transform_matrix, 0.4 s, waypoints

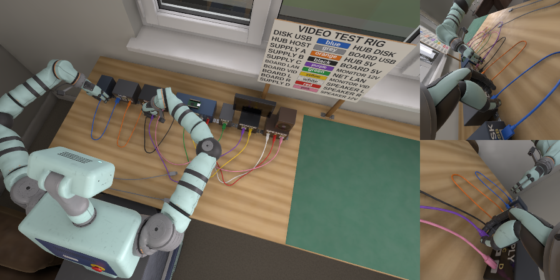R 605 29 803, 1 0 -100, -1 100 0, 6, tips 13 29 104, 21 47 105, 6 47 105. L 603 263 849, 6 0 -100, 0 100 0, 20, tips 13 -23 104, 20 -56 105, 5 -56 105. Base. Camera 171 -383 1792, 36 11 -93, 27 -96 -1
right matrix: -1.000 -0.007 0.015 0.605 -0.007 1.000 0.001 0.029 -0.015 0.001 -1.000 0.803; gripper: 0.006; thumb: 0.013 0.029 0.104; index: 0.021 0.047 0.105; middle: 0.006 0.047 0.105
left matrix: -0.998 -0.002 0.060 0.603 -0.002 1.000 -0.002 0.263 -0.060 -0.002 -0.998 0.849; gripper: 0.020; thumb: 0.013 -0.023 0.104; index: 0.020 -0.056 0.105; middle: 0.005 -0.056 0.105
base: 0.000 0.000 0.000

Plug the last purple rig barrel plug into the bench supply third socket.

right matrix: -1.000 -0.007 0.021 0.609 -0.007 1.000 -0.001 0.030 -0.021 -0.001 -1.000 0.797; gripper: 0.000; thumb: 0.015 0.047 0.097; index: 0.018 0.038 0.101; middle: 0.005 0.038 0.101
left matrix: -0.998 -0.002 0.060 0.603 -0.002 1.000 -0.003 0.263 -0.060 -0.003 -0.998 0.850; thumb: 0.013 -0.024 0.105; index: 0.020 -0.055 0.105
